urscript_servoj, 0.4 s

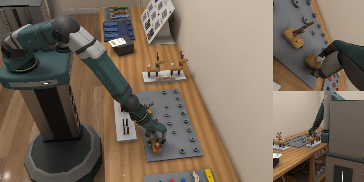R joints -58 57 86 -5 -37, 430 573 854, 40 -3 -91, 6 100 -1, 17, tips 16 23 124, 16 67 125, 7 44 71. Torso joints 673. Base. Camera 940 401 1707, -70 11 -71, 13 99 2
servoj([-1.0090, 0.9917, 1.4988, -0.0959, -0.6405])
rq_move(210)
set_thumb([0.016, 0.023, 0.124])
set_index([0.016, 0.067, 0.125])
set_middle([0.007, 0.044, 0.071])
set_torso([0.673])
set_base([0.000, 0.000, 0.0000])

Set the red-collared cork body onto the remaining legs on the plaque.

servoj([-1.0134, 0.8428, 1.6268, -0.0758, -0.6405])
rq_move(250)
set_thumb([0.017, 0.038, 0.121])
set_index([0.017, 0.053, 0.122])
set_middle([0.007, 0.044, 0.066])
set_base([0.000, 0.000, 0.0002])
